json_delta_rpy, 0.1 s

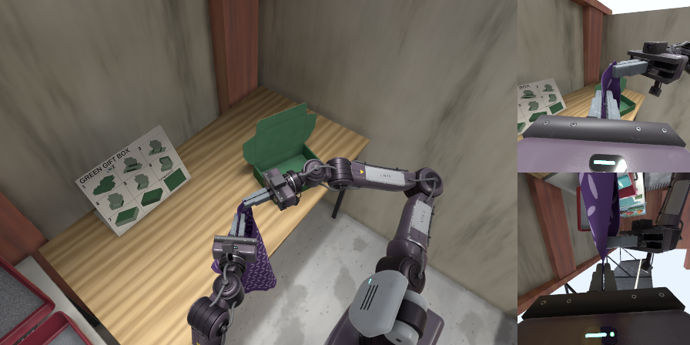R 492 -91 1310, 42 90 -9, -91 42 0, 2. L 494 -58 1265, 57 -82 -7, -82 -57 0, 7. Base. Camera 144 302 2073, 39 -50 -77, -77 -63 1

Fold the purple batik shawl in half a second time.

{"right": {"grip": 0.00}, "left": {"position": {"x": 0.0, "y": -0.2, "z": -6.3}, "grip": 0.08}}
